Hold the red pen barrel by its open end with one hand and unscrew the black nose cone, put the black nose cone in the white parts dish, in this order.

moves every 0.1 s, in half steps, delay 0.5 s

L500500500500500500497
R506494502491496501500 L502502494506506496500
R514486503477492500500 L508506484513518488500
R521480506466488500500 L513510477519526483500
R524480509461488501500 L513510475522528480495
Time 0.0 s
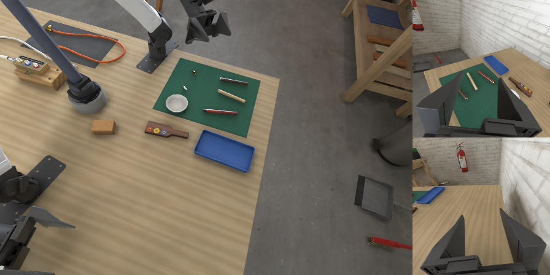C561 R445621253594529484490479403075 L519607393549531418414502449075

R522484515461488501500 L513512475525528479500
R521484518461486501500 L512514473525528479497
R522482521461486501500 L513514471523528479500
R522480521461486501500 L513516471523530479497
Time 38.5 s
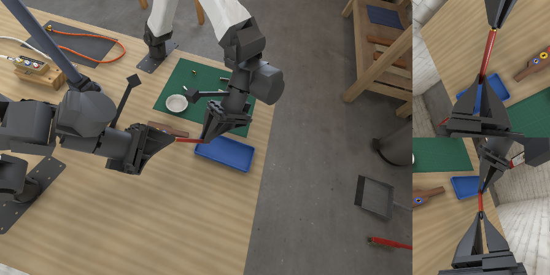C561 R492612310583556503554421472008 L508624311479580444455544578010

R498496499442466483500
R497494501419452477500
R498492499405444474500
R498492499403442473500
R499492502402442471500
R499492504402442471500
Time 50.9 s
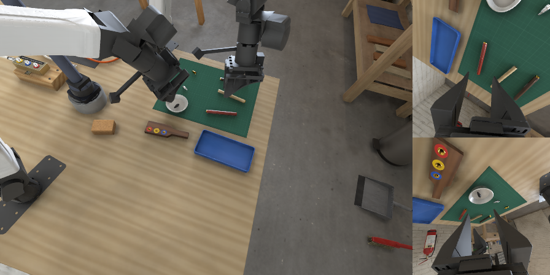C561 R485627356545582536438500578051 L527630358511593466506533594050

hold
hold
hold
hold
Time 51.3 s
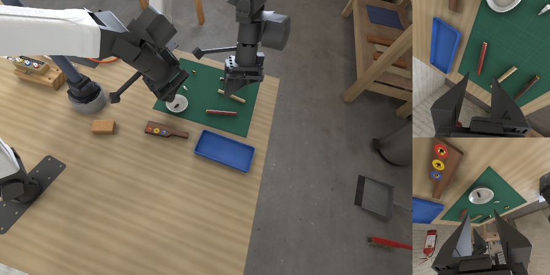C561 R485627356545582536438500578051 L527630358511593466506533594050

hold
hold
hold
hold
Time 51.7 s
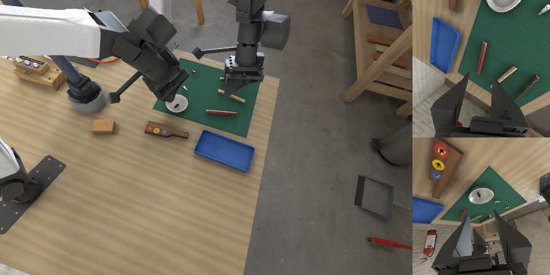C561 R485627356545582536438500578051 L527630358511593466506533594050

done
